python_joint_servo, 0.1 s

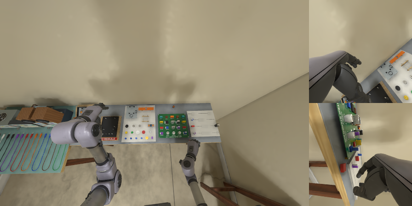R joints -35 -1 84 -103 -37 69, 248 -337 61, 12 -76 -65, 99 3 15, 12, tips 15 28 125, 22 65 126, 5 43 74, -11 40 66, -27 38 59. L joints 8 -1 139 2 -106 -9, 428 265 374, 7 6 -100, -99 15 -6, 96, tips 15 12 123, 26 -105 124, 5 -106 125, -16 -106 122, -40 -102 103. Torso joints 738. Base. Head -6 64. Camera 222 -6 930, 43 -4 -90, -10 -100 0
right.servo_j([-0.616, -0.016, 1.473, -1.801, -0.647, 1.209])
right.gripper.move(0.012)
right.move_thumb(0.015, 0.028, 0.125)
right.move_index(0.022, 0.065, 0.126)
right.move_middle(0.005, 0.043, 0.074)
right.move_ring(-0.011, 0.040, 0.066)
right.move_little(-0.027, 0.038, 0.059)
left.servo_j([0.137, -0.015, 2.422, 0.033, -1.857, -0.159])
left.gripper.move(0.096)
left.move_thumb(0.015, 0.012, 0.123)
left.move_index(0.026, -0.105, 0.124)
left.move_middle(0.005, -0.106, 0.125)
left.move_ring(-0.016, -0.106, 0.122)
left.move_little(-0.040, -0.102, 0.103)
torso.move(0.738)
base.move(0.000, 0.000, 0.000)
head.move(-0.099, 1.122)

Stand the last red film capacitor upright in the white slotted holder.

right.servo_j([-0.617, -0.014, 1.474, -1.801, -0.646, 1.210])
right.move_index(0.022, 0.066, 0.126)
right.move_middle(0.005, 0.044, 0.074)
left.servo_j([0.137, -0.018, 2.422, 0.029, -1.856, -0.162])
base.move(-0.024, -0.020, 0.079)
